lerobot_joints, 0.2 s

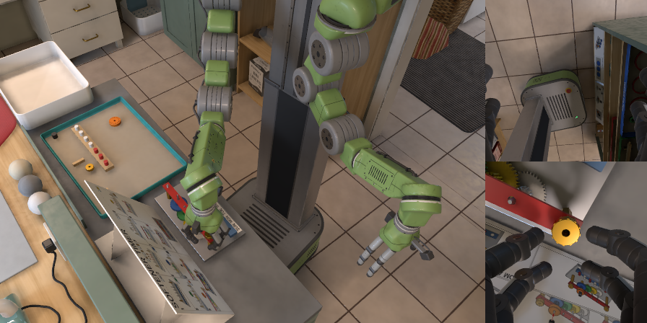R joints -39 41 16 47 131 132 62, 526 169 96, 0 0 -100, -33 95 0, 37, tips 19 -27 146, 18 26 146, -18 22 146, -18 -22 146. L joints 65 -23 82 54 117 151 -145, 245 556 125, 0 0 -100, 96 -29 0, 126, tips 18 74 147, 18 -74 147, -18 -74 147, -18 74 147. Torso joints 789. Base. Camera 905 618 1135, -48 -42 -77, -68 73 2
{"right_j1.pos": -39.4, "right_j2.pos": 40.8, "right_j3.pos": 16.4, "right_j4.pos": 47.4, "right_j5.pos": 131.5, "right_j6.pos": 132.3, "right_j7.pos": 61.8, "right_grip.pos": 29, "right_thumb_x.pos": 18.6, "right_thumb_y.pos": -26.8, "right_thumb_z.pos": 146.2, "right_index_x.pos": 18.4, "right_index_y.pos": 25.9, "right_index_z.pos": 146.1, "right_middle_x.pos": -18.4, "right_middle_y.pos": 22.2, "right_middle_z.pos": 146.3, "right_ring_x.pos": -18.4, "right_ring_y.pos": -22.3, "right_ring_z.pos": 146.3, "left_j1.pos": 65.3, "left_j2.pos": -22.7, "left_j3.pos": 82.4, "left_j4.pos": 54.3, "left_j5.pos": 117.0, "left_j6.pos": 151.3, "left_j7.pos": -145.1, "left_grip.pos": 100, "left_thumb_x.pos": 18.4, "left_thumb_y.pos": 74.0, "left_thumb_z.pos": 146.6, "left_index_x.pos": 18.4, "left_index_y.pos": -74.1, "left_index_z.pos": 146.5, "left_middle_x.pos": -18.4, "left_middle_y.pos": -74.1, "left_middle_z.pos": 146.5, "left_ring_x.pos": -18.4, "left_ring_y.pos": 74.1, "left_ring_z.pos": 146.5, "t1.pos": 789.1, "forward.pos": 0.0, "left.pos": 0.0, "turn_left.pos": 0.0}

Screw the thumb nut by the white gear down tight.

{"right_j1.pos": -40.3, "right_j2.pos": 39.4, "right_j3.pos": 19.9, "right_j4.pos": 44.8, "right_j5.pos": 132.3, "right_j6.pos": 131.1, "right_j7.pos": 34.1, "right_grip.pos": 26, "right_thumb_x.pos": 18.6, "right_thumb_y.pos": -25.1, "right_thumb_z.pos": 146.2, "right_index_x.pos": 18.4, "right_index_y.pos": 24.5, "right_index_z.pos": 146.2, "right_middle_x.pos": -18.4, "right_middle_y.pos": 23.8, "right_middle_z.pos": 146.6, "right_ring_x.pos": -18.4, "right_ring_y.pos": -24.0, "right_ring_z.pos": 146.5, "left_j1.pos": 65.3, "left_j2.pos": -22.7, "left_j3.pos": 82.4, "left_j4.pos": 54.4, "left_j5.pos": 117.0, "left_j6.pos": 151.3, "left_j7.pos": -145.2, "left_grip.pos": 100, "left_thumb_x.pos": 18.4, "left_thumb_y.pos": 74.0, "left_thumb_z.pos": 146.6, "left_index_x.pos": 18.4, "left_index_y.pos": -74.1, "left_index_z.pos": 146.5, "left_middle_x.pos": -18.4, "left_middle_y.pos": -74.1, "left_middle_z.pos": 146.5, "left_ring_x.pos": -18.4, "left_ring_y.pos": 74.1, "left_ring_z.pos": 146.5, "t1.pos": 789.1, "forward.pos": 0.0, "left.pos": 0.0, "turn_left.pos": 0.0}
